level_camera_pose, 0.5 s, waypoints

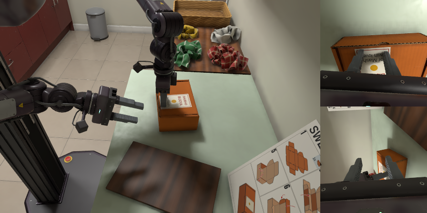R -64 477 488, 94 34 7, -34 94 -3, 50. L 22 556 643, 3 100 0, 7 -1 100, 42. Base. Camera 641, 1 68 74, 100 -1 0
R484619372594534507466594497050 L506639411503600500507499600042 B500500500

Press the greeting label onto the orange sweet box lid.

L506629412503600500507500600042
